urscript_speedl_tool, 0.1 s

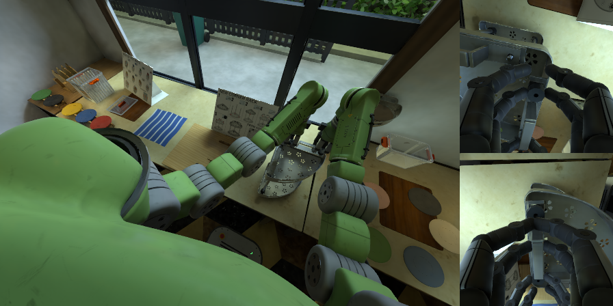R 395 568 381, 0 100 0, -43 0 -90, 0, tips 18 -7 142, 18 3 141, -18 14 145, -18 -11 145. L 274 586 434, 0 100 0, 26 0 97, 16, tips 18 18 144, 18 -14 144, -18 -18 146, -18 18 146. Base. Camera 905, 0 85 53, 100 0 0

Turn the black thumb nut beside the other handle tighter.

speedl(in_tool([0.000, 0.000, 0.000, 0.00, 0.00, 0.00]), a=5) # right
rq_move(255) # right
set_thumb([0.000, -0.067, 0.032]) # right
set_index([0.000, 0.090, 0.051]) # right
set_middle([0.000, 0.096, 0.055]) # right
set_ring([0.000, -0.095, 0.055]) # right
speedl(in_tool([-0.001, 0.006, -0.001, 0.00, 0.00, 0.30]), a=5) # left
rq_move(255) # left
set_thumb([0.000, -0.112, -0.061]) # left
set_index([0.000, 0.155, -0.096]) # left
set_middle([0.000, 0.152, -0.095]) # left
set_ring([0.000, -0.152, -0.095]) # left
set_base([0.000, 0.000, 0.00])
